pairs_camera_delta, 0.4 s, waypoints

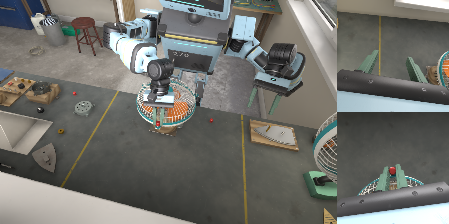R -40 39 738, -6 90 43, -100 -7 0, 16. L 339 -14 691, -33 94 12, -91 -35 25, 68. Base. Camera 797, 4 -65 -76

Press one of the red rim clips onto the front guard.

R: position x=-1 y=+10 z=+18 rotation rx=+0.0 ry=-0.6 rz=-1.0 grip=-16 | L: position x=+0 y=+0 z=+0 | base forward=+0 left=+0 turn_left=+0.0
